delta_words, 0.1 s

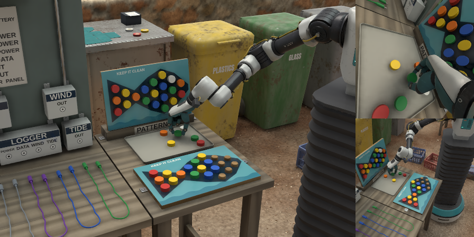R 6 817 1570, -1 100 0, -98 0 22, 14, tips 15 25 124, 16 65 125, 6 44 73, -10 40 65, -21 39 58. Base. Camera 850, 0 44 90, 100 -1 0

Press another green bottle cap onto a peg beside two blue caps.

R right 12 up 18 near 22 ccw 4 close 14t502519494i503482494m500500497r500500497l501501497 B500500500
